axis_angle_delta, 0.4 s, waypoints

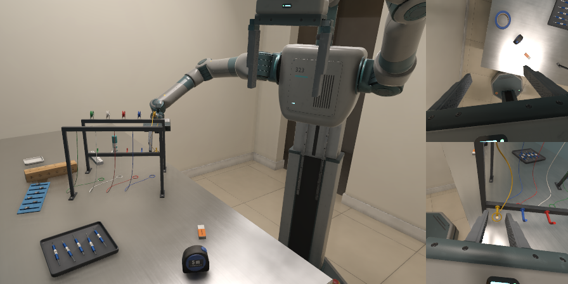R 327 -626 85, 63 50 -60, 60 -80 -4, 42. L 710 76 513, 0 0 -100, 0 -100 0, 128. Base. Camera 1335 289 617, -80 -49 -34, -53 85 3

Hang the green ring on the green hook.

right position: -5.9 -4.7 10.3; rotation: -0.71 0.68 0.18 8.7
left position: 0.0 0.0 0.0; rotation: 0.93 -0.34 -0.12 0.1
base: 0.0 0.0 0.0
